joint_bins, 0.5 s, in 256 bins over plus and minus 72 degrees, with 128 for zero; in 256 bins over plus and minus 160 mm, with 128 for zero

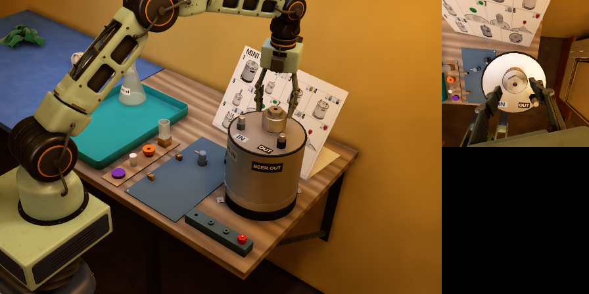R joints 12 42 -13 63 8 76 137, 607 -202 1086, -1 -1 -100, 33 -94 0, 72. Torso joints 401. Base. Camera -428 -765 1813, 65 46 -60, 60 -79 5

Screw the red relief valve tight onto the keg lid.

139 105 133 162 122 116 77 92 128 128 128 128
